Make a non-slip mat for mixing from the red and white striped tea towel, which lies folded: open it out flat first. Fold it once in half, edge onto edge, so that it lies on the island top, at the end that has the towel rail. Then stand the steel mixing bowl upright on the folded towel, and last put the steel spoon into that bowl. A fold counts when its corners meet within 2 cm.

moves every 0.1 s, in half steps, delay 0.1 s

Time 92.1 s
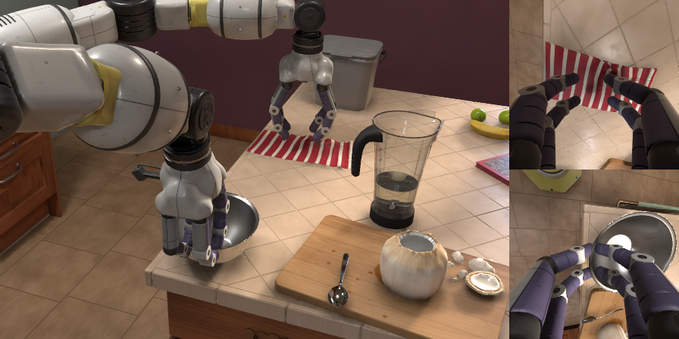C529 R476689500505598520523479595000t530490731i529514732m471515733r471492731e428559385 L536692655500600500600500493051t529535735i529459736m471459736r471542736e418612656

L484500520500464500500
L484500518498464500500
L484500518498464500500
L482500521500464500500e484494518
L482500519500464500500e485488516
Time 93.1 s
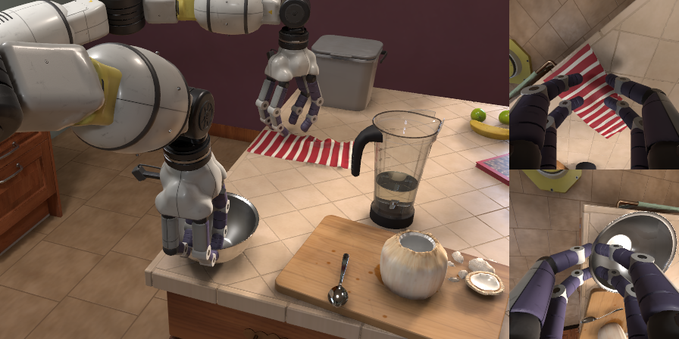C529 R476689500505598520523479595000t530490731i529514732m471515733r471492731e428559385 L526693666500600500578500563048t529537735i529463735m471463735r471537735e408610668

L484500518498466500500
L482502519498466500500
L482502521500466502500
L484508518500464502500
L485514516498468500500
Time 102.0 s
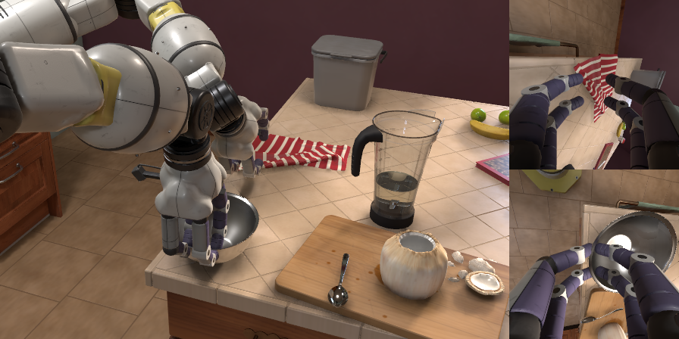C529 R476689500505598520523479595000t530490731i529514732m471515733r471492731e428559385 L501684610517569571515427567048t529537735i529463735m471463735r471537735e422592643

L545486549468484506500e474504544
L548486552468484504500
L547492550467484502500
L549494550471482499500
L551496549472480496500
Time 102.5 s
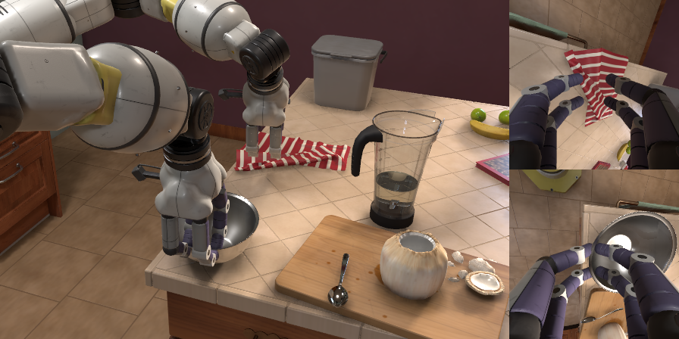C529 R476689500505598520523479595000t530490731i529514732m471515733r471492731e428559385 L512682621503586550507450586048t529537735i529463735m471463735r471537735e418594651

L555500546476478494500
L559504547477476491500
L558506545479474491500
L556504546479474491500
L556506544479474491500
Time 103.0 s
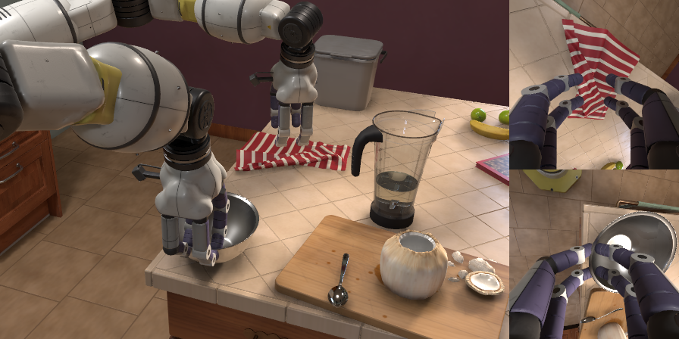C529 R476689500505598520523480595000t530490731i529514732m471515733r471492731e428559385 L527683632497596528483472595048t529537735i529463735m471463735r471537735e419601652

L556506546481474490500
L558508545481474490500
Ri501464480m501466483r501533481 L556508544481474490500
L551516541483476490500
L543524535487480491500
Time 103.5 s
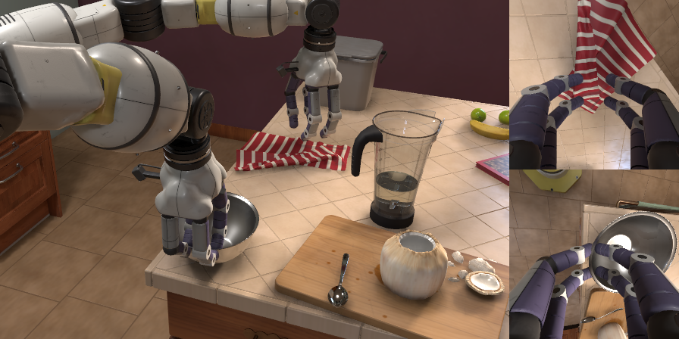C529 R476689500505598520523480595000t530490731i529514732m471515733r471492731e428559385 L543685644498600503457496590048t529537735i529463735m471463735r471537735e427610643

L530530523494486493500
L517528510
L507516502503498497500
hold
hold
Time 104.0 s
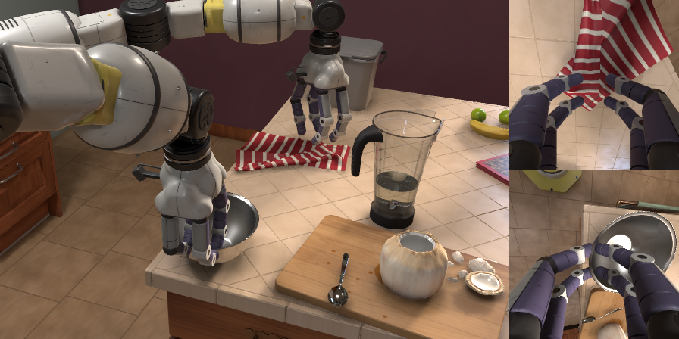C529 R476689500505598520523479595000t530490731i529514732m471515733r471492731e428559385 L547690647500600499451501587048t529537735i529463735m471463735r471537735e430614639

hold
L499508496498500500500
L496518493497500505500
L493532487498500509500
L491538482497500511500
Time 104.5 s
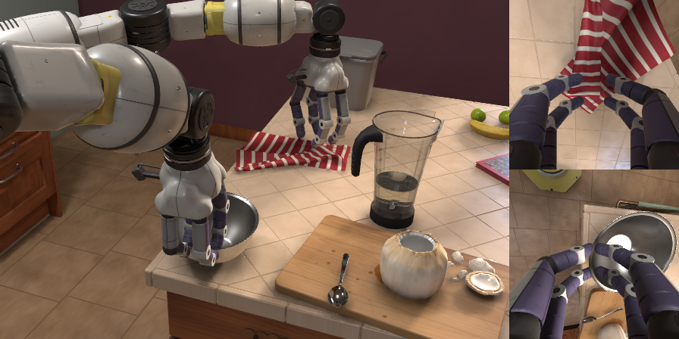C529 R476689500505598520523479595000t530490731i529514732m471515733r471492731e428559385 L547693646498600498451500587048t529537735i529463735m471463735r471537735e431615638

L492536485496500509500
L496530491499500506500
L497520497501500504500
L500512498
hold
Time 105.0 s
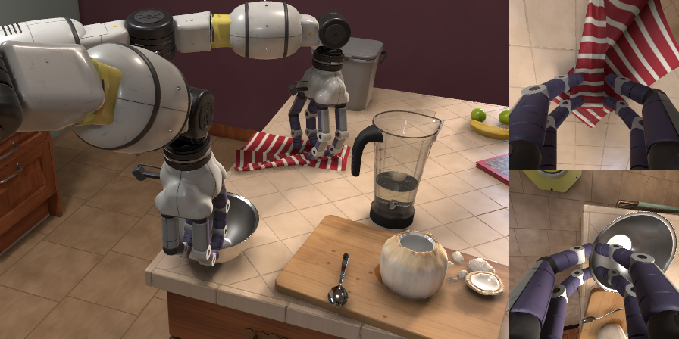C529 R476689500505598520523479595000t530490731i529514732m471515733r471492731e428559385 L545701643492600496451499587048t529537735i529463735m471463735r471537735e435620631

hold
hold
L501502498t500494499i500505500m500505500r500494499
L503502495500500502500
L502502493t500494500i500505500m500505500r500494500
L502502493t500496500i500505500m500504500r500495500
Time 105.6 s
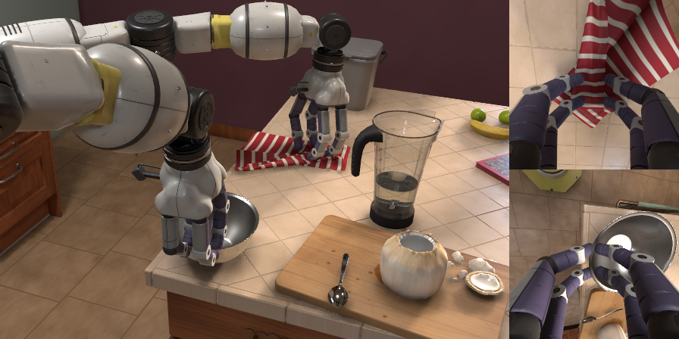C529 R476689500505598520523479595000t530490731i529514732m471515733r471492731e428559385 L545701642491600496451499587039t529532734i529467735m471468734r471532734e436621629

L503502495t500496500i500505500m500504500r500495500
L504502493t500495500i500505500m500504501r500495500
L504502493t500496500i500505500m500504500r500495500
L503502495t500496500i500505500m500504501r500495500
L503502495t500496500i500505500m500504501r500495500
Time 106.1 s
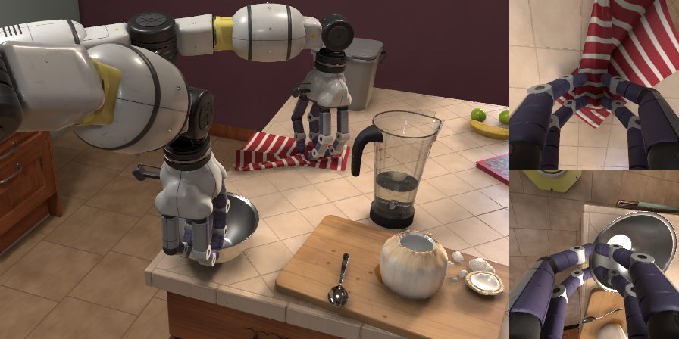C529 R476689500505598520523479595000t530490731i529514732m471515733r471492731e428559385 L546701640491600496451499587025t529525734i529474735m471475734r471525735e437621626

L503502495t500496500i500505500r500495500
L503502495t500496500i500505500m500504500r500495500
L503502495t500496500i500505500m500505500r500495500
L502502493t500496500i500505500r500494500
L502502493t500496500i500505500m500504500r500494500
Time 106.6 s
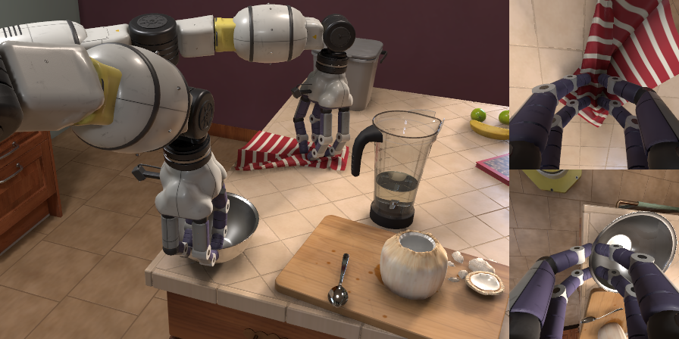C529 R476689500505598520523479595000t530490731i529514732m471515733r471492731e428559385 L547701639491600496451499587011t529519734i529482735m471482734r471518735e438621623

Lt500496500i500505500m500504500r500494500
L501502498t500496501i500505500m500504501r500494500
Lt500496501i500505500m500504501r500494500
L500502500t500495500i500505500m500505500r500494500
Lt500493499i500506499m500506499r500492499
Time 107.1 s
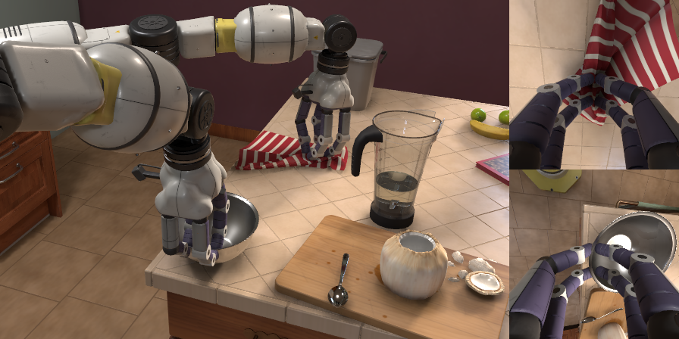C529 R476689500505598520523479595000t530490731i529514732m471515733r471492731e428559385 L547701638491600497451499587000t529514735i529488735m471486735r471513736e439621622

Lt500492499i500507499m500502499r500497498
L500504500500500500500t500494497i500507497m500507497r500492496
L500498500501500498500t500490495i500514494m500513495r500486494
L500490498501502496500t500487493i500519491m500518493r500480492
L502478491504504493500t500486494
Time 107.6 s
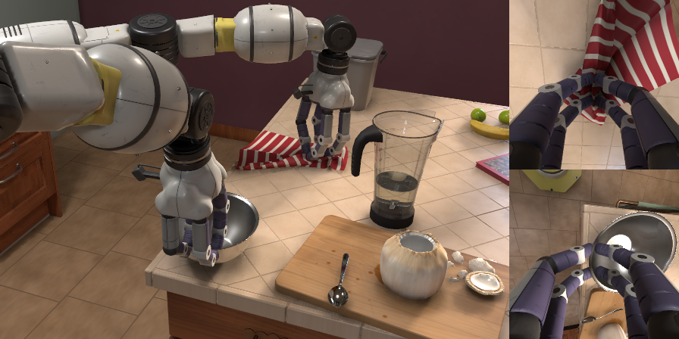C529 R476689500505598520523479595000t530490731i529514732m471515733r471492731e428559385 L548700638492600498451498587000t529513736i529488736m471487735r471512736e437621625

L504470485508506492500
L506472484509506494500
L505482488507506496500
Ri501464480m501466483r501533481 L503492495504504499500
Ri501464480m501466483r501533481
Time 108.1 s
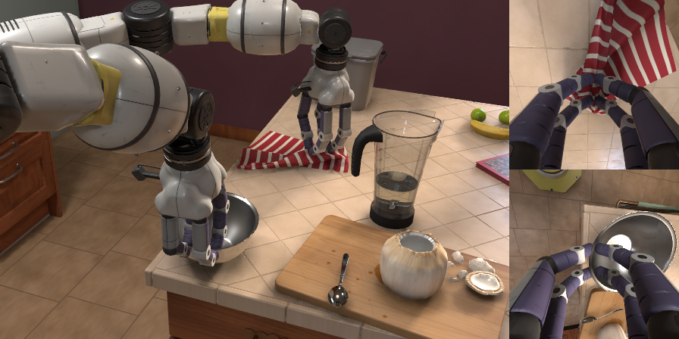C529 R476689500505598520523479595000t530490731i529514732m471515733r471492731e428559385 L549695635498600506455494589000t529512736i529488736m471486735r471512736e433615633

R500500500i501464480m501466483r501533481 L500500500
Ri501464480m501466483r501533481 L500500500498500500500
Ri501464480m501466483r501533481 L500500500
Ri501464480m501466483r501533481
Ri501464480m501466483r501533481
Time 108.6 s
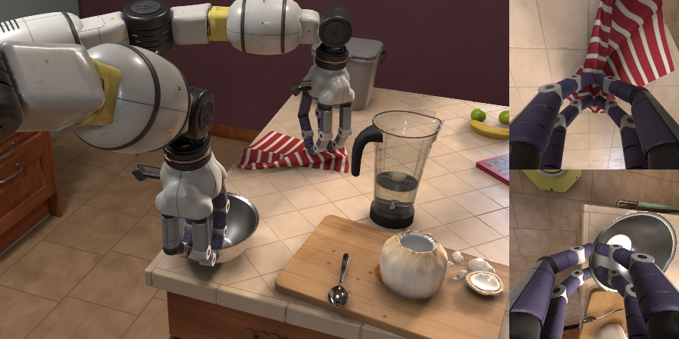C529 R476689500505598520523479595000t530490731i529514732m471515733r471492731e428559385 L549694635497600506456494589000t529512736i529488736m471486735r471512736e433615633

Ri501464479m501466482r501533481
Ri501464479m501466482r501533481 L500502500
Ri501464480m501466483r501533481 L499506502496498501500
Ri501464480m501466483r501533481 L498512507492496502500
Ri501464480m501466483r501533481 L497518513486494503500
Ri501464479m501466482r501533481 L495524514484494504500
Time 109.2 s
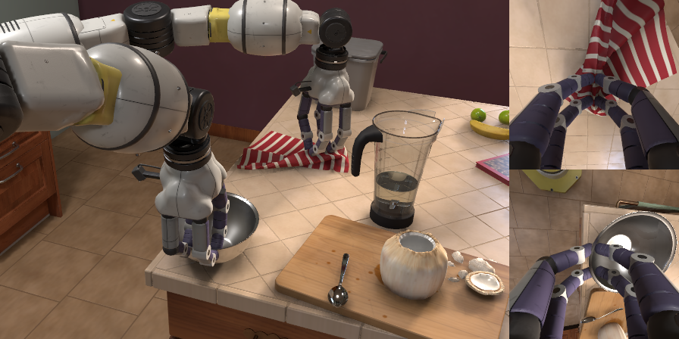C529 R476689500505598520523479595000t530490731i529514732m471515733r471492731e428559385 L549696636496600502454497589000t529512736i529488736m471486736r471512736e434616632

Ri501464479m501466482r501533481 L494524510488496503500
Ri501464480m501466483r501533481 L498520507494496501500
Ri501464480m501466483r501533481 L499512502
Ri501464479m501466482r501533481 L500508500
Ri501464479m501466482r501533481
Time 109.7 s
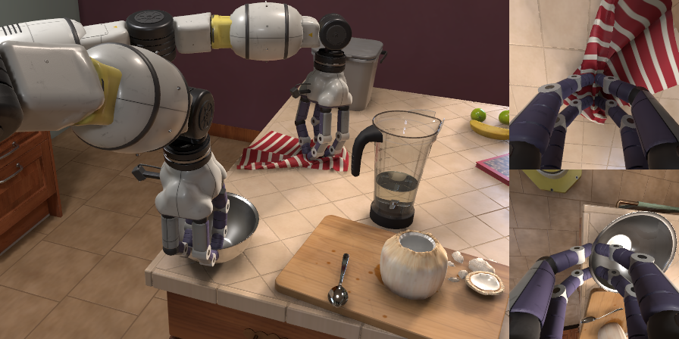C529 R476689500505598520523479595000t530490731i529514732m471515733r471492731e428559385 L548700638495600493450503587000t529512736i529488736m471486736r471512736e435621630

Ri501464479m501466482r501533481
Ri501464480m501466483r501533481 L500504500500500502500
Ri501464480m501466483r501533481
Ri501464479m501466482r501533480
Ri501464479m501466482r501533480
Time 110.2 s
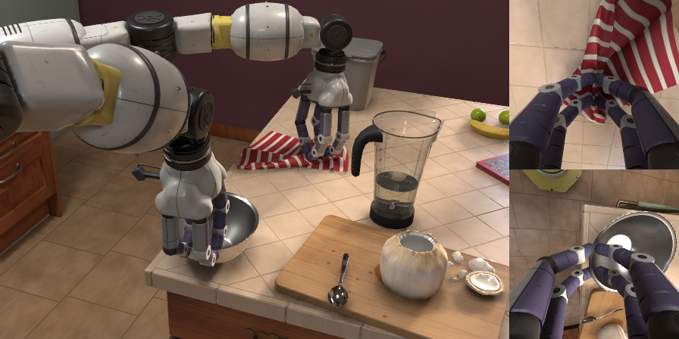C529 R476689500505598520523479595000t530490731i529514732m471515733r471492731e428559385 L548701638494600494450502587000t529512736i529488736m471486736r471512736e435621630

Ri501464479m501466482r501533481 Lt500488495i500517493m500517493r500482492
Ri501464479m501466482r501533481 L499506502498500500500t500500497i500503496m500504496r500496496
Ri501464479m501466482r501533481 L498506507t500518499i500483499m500485499r500516499
Ri501464480m501466482r501533481 L496506507t500526499i500472499m500474499r500528499
Ri501464480m501466482r501533481 L496504507t500525500i500472501m500472501r500530500
Ri501464479m501466482r501533481 L495502505t500512500i500484501m500477501r500527501
